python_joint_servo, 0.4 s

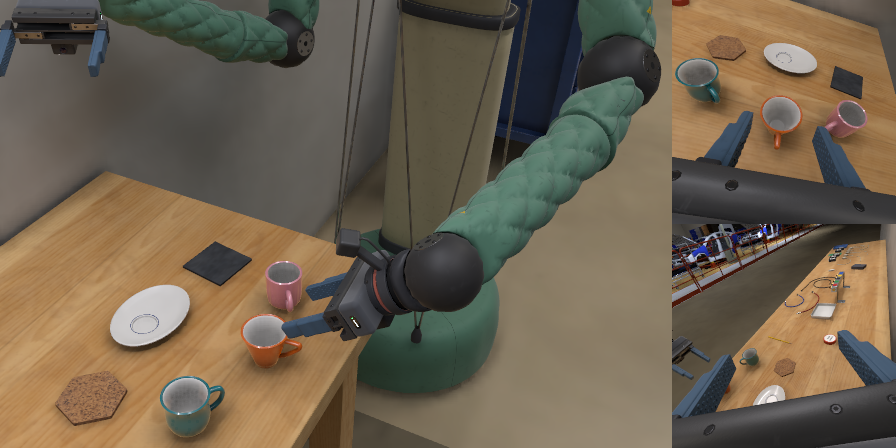R joints 18 -1 16 104 45 -65 135, 884 -276 346, 84 48 -26, 50 -87 1, 110. L joints 40 21 -34 58 -90 73 -82, 933 138 119, 5 -81 -58, -100 -6 0, 65. Torso joints 931. Camera 1545 450 767, -73 -33 -60, -43 90 3
right.servo_j([0.318, -0.019, 0.271, 1.821, 0.792, -1.134, 2.353])
right.gripper.move(0.110)
left.servo_j([0.705, 0.359, -0.597, 1.004, -1.578, 1.271, -1.432])
left.gripper.move(0.065)
torso.move(0.931)

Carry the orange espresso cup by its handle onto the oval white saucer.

right.servo_j([0.319, -0.019, 0.271, 1.819, 0.793, -1.133, 2.353])
left.servo_j([0.704, 0.360, -0.598, 1.006, -1.581, 1.266, -1.429])
